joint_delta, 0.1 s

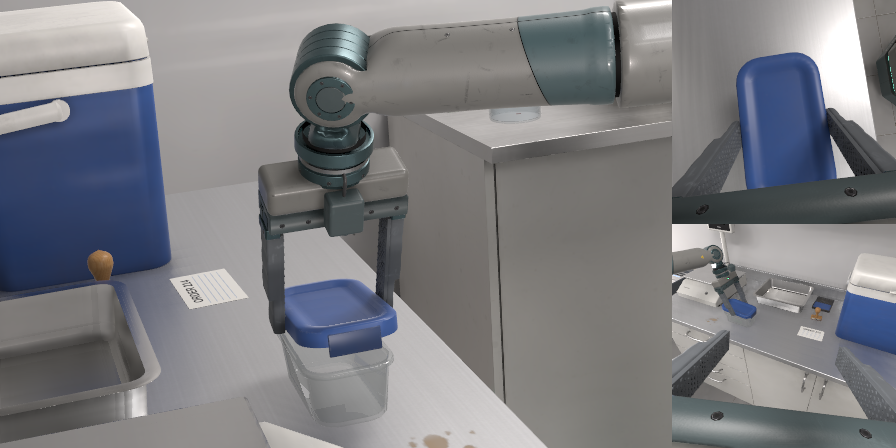R joints 93 19 -44 127 -102 77 49, 461 110 1358, 34 83 -44, 90 -42 -10, 128. L joints -26 92 24 67 -68 81 -69, 480 760 992, 25 -25 -94, -71 -70 0, 97. Torso joints 710. Camera -60 1632 1390, 49 -82 -29, -87 -49 -8

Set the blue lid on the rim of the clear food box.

L500495498506492494501495
